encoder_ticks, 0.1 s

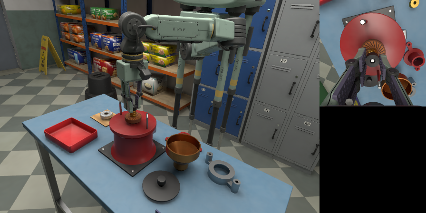R joints -57 111 88 89 69 92 -108, 759 97 198, 0 0 -100, -97 25 0, 24. Torso joints 608. Camera 1177 531 512, -70 -54 -47, -63 78 5
1398,3310,3047,3059,2836,3097,816,24,608

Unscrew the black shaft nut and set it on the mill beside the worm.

1398,3309,3046,3061,2837,3098,473,0,608
